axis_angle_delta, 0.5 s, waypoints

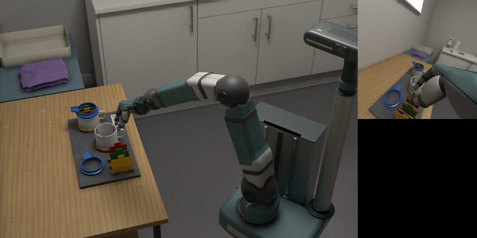R 55 -592 254, 36 -29 -89, -55 -83 5, 6, tips 15 32 124, 15 61 125, 6 44 75. Base. Camera 1169 506 1496, -63 -46 -62, -58 81 -2

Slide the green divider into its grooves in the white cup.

position: -3.4 -1.8 -12.1; rotation: 0.26 -0.49 -0.84 7.6; thumb: 0.0 0.0 0.0; index: 0.0 0.0 0.0; middle: 0.0 0.0 0.0
base: 0.0 0.0 0.0
